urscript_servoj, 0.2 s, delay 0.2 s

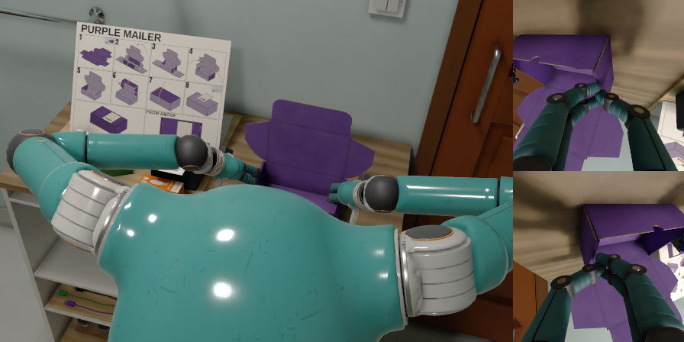R joints 74 64 -83 126 23 -54 11, 489 -109 94, 65 32 -69, -17 94 29, 0, tips 0 2 143, 12 4 147, -12 4 147. L joints 58 61 -62 120 35 -49 -19, 506 107 91, 59 -42 -69, 32 91 -28, 0, tips 0 4 145, 12 -5 146, -12 -4 147. Torso joints 469. Base. Camera -521 -92 995, 75 13 -64, 21 -98 4
servoj([1.2908, 1.1100, -1.4491, 2.2067, 0.3939, -0.9435, 0.1850]) # right
rq_move(255) # right
set_thumb([0.000, 0.002, 0.143]) # right
set_index([0.012, 0.004, 0.147]) # right
set_middle([-0.012, 0.004, 0.147]) # right
servoj([1.0146, 1.0700, -1.0850, 2.0979, 0.6142, -0.8496, -0.3383]) # left
rq_move(255) # left
set_thumb([0.000, 0.004, 0.145]) # left
set_index([0.012, -0.005, 0.146]) # left
set_middle([-0.012, -0.004, 0.147]) # left
set_torso([0.469])
set_base([0.000, 0.000, 0.0000])

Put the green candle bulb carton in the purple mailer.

servoj([1.3050, 1.1197, -1.4437, 2.2183, 0.4176, -0.9476, 0.1782]) # right
rq_move(254) # right
set_thumb([0.000, -0.003, 0.144]) # right
set_index([0.012, 0.002, 0.145]) # right
set_middle([-0.012, 0.002, 0.146]) # right
servoj([1.0352, 1.0726, -1.0789, 2.1116, 0.6356, -0.8729, -0.3377]) # left
set_thumb([0.000, 0.003, 0.145]) # left
set_index([0.012, -0.004, 0.146]) # left
set_middle([-0.012, -0.002, 0.146]) # left
set_base([0.000, 0.000, 0.0002])
